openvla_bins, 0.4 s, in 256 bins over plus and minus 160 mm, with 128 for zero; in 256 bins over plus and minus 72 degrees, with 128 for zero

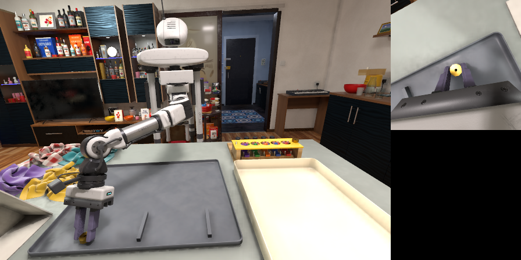R -283 269 452, -5 99 -13, -98 -2 21, 26. Base. Camera 411, -4 -94 -33

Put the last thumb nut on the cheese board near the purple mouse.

127 111 122 128 128 128 1 128 128 128
